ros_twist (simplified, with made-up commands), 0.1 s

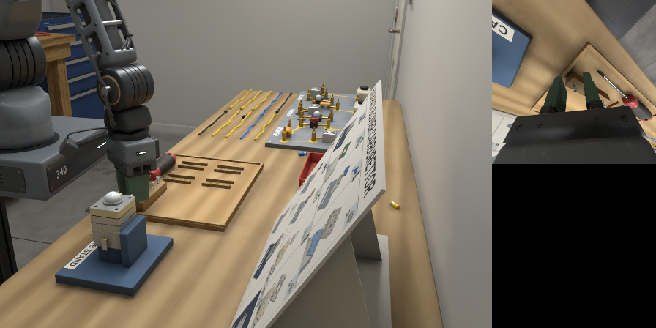R 362 -113 869, 0 0 -100, -73 69 0, 30. Base. Camera 707 -832 1221, -18 92 -36, 98 20 1

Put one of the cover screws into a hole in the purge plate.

twist: {linear: {x: 0.000, y: 0.000, z: 0.000}, angular: {x: 0.00, y: 0.00, z: 0.00}}
gripper: {position: 0.027}
cmd_vel: {linear: {x: 0.000, y: 0.000}, angular: {z: 0.00}}
